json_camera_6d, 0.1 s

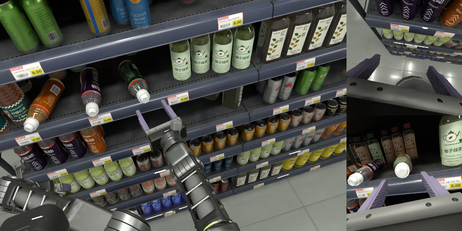R -69 -19 886, -42 -61 67, 90 -39 21, 77. L -418 260 931, -5 27 96, 98 -19 10, 110. Camera 1920, -9 -62 -78
{"right": {"position": [-0.069, -0.019, 0.886], "rotation": [-0.131, -0.689, -0.712, 0.899, -0.385, 0.207], "gripper": 0.077}, "left": {"position": [-0.418, 0.260, 0.931], "rotation": [-0.206, -0.945, 0.255, 0.978, -0.187, 0.098], "gripper": 0.110}}

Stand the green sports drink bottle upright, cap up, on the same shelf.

{"right": {"position": [-0.077, -0.030, 0.893], "rotation": [-0.116, -0.669, -0.734, 0.903, -0.379, 0.203], "gripper": 0.061}, "left": {"position": [-0.418, 0.260, 0.930], "rotation": [-0.206, -0.945, 0.254, 0.978, -0.187, 0.099], "gripper": 0.110}}
